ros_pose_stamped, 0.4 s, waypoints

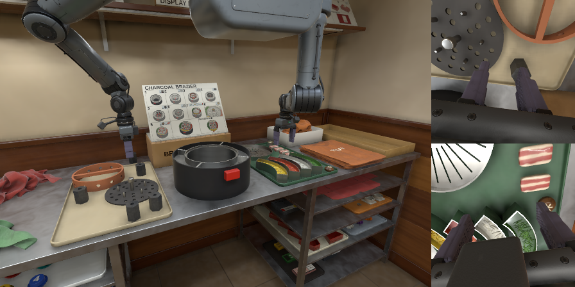R 300 -420 103, 0 0 -100, 2 -100 0, 94. L 394 335 132, -1 0 -100, 100 -6 -1, 40. Base. Camera -564 373 448, 87 -40 -30, -42 -91 -1
right_pose: {position: {x: 0.2996, y: -0.4199, z: 0.1028}, orientation: {x: 1.000, y: 0.011, z: 0.000, w: 0.001}}
right_gripper: {position: 0.0940}
left_pose: {position: {x: 0.3936, y: 0.3347, z: 0.1318}, orientation: {x: -0.728, y: -0.685, z: 0.002, w: 0.002}}
left_gripper: {position: 0.0404}
base: {forward: 0.0000, left: 0.0000, turn_left: 0.000}

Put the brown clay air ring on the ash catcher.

right_pose: {position: {x: 0.2997, y: -0.4200, z: 0.1026}, orientation: {x: 1.000, y: 0.011, z: 0.000, w: 0.002}}
left_pose: {position: {x: 0.4369, y: 0.4251, z: 0.1054}, orientation: {x: -0.717, y: -0.697, z: 0.001, w: 0.001}}
base: {forward: -0.0002, left: 0.0002, turn_left: 0.000}
